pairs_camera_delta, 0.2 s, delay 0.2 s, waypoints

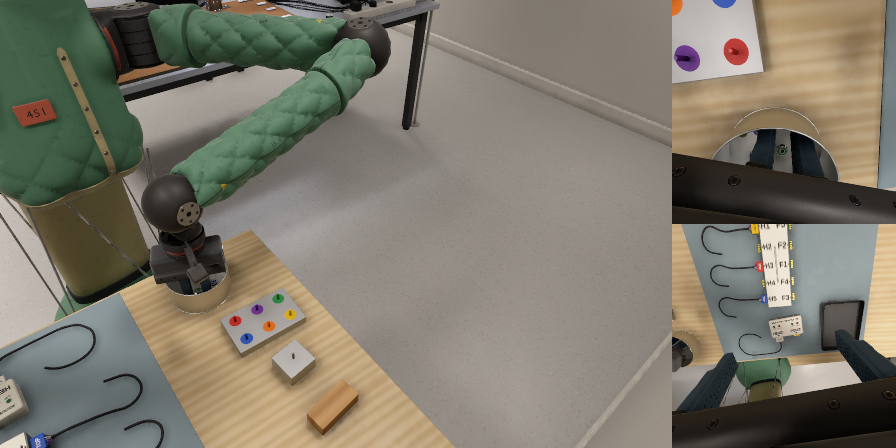R -455 101 400, -2 73 68, -70 47 -53, 110. L -242 134 799, 1 79 61, -96 17 -20, 17. Camera 1461, 2 -74 -68

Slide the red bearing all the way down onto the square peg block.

R: position x=-1 y=+0 z=+0 rotation rx=-0.1 ry=+0.0 rz=+0.0 | L: position x=+0 y=+2 z=-1 grip=-17
